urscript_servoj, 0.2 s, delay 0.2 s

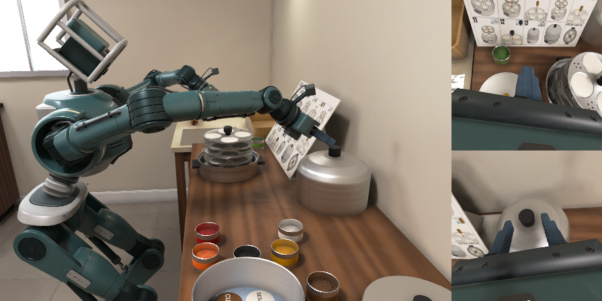R joints 118 31 -121 65 -86 34 29, 741 -218 1012, 81 16 -57, 20 -98 1, 50. L joints 109 65 -89 126 -111 68 53, 498 213 999, 75 -18 -64, -23 -97 0, 0. Torso joints 247. Base. Camera 423 -1134 1315, 4 94 -34, 100 -5 -2
servoj([2.0531, 0.5373, -2.1115, 1.1431, -1.5023, 0.6019, 0.5083]) # right
rq_move(139) # right
servoj([1.9069, 1.1368, -1.5470, 2.1951, -1.9375, 1.1789, 0.9320]) # left
rq_move(255) # left
set_torso([0.247])
set_base([0.000, 0.000, 0.0000])

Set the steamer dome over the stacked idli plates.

servoj([1.9490, 0.4648, -2.0750, 0.9942, -1.4582, 0.5766, 0.4265]) # right
servoj([1.9073, 1.1372, -1.5467, 2.1959, -1.9373, 1.1791, 0.9325]) # left
set_base([0.000, 0.000, 0.0001])
